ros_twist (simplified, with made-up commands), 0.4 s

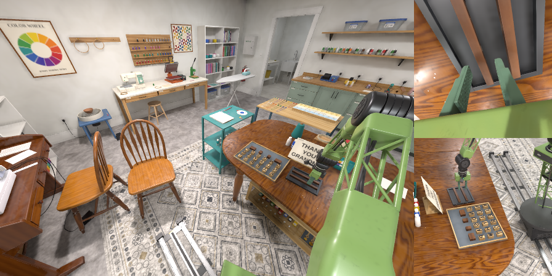R 869 -223 38, 0 0 -100, 89 -45 0, 41. Base. Camera 21 228 879, 75 31 -59, 38 -93 0

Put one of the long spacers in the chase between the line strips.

twist: {linear: {x: 0.072, y: 0.092, z: 0.041}, angular: {x: 0.00, y: 0.00, z: -0.69}}
gripper: {position: 0.059}
cmd_vel: {linear: {x: 0.000, y: 0.000}, angular: {z: 0.000}}
